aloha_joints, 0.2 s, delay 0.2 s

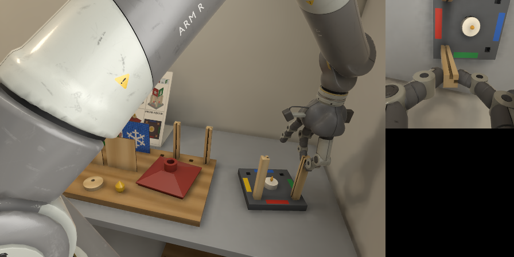R joints 9 40 0 84 -11 61 -73, 698 -81 163, 7 7 -100, 72 69 10, 12, tips 0 -19 175, 30 100 175, 0 17 177, -30 99 175. Torso joints 752. Camera 61 -220 537, 67 58 -46, 67 -74 5
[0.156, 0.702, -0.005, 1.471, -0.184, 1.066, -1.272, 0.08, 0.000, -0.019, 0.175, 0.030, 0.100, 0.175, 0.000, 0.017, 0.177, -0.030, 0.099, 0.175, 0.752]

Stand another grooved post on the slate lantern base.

[0.159, 0.728, -0.003, 1.471, -0.176, 1.045, -1.269, 0.00, 0.000, 0.003, 0.165, 0.030, 0.099, 0.175, 0.000, -0.018, 0.159, -0.030, 0.099, 0.175, 0.752]
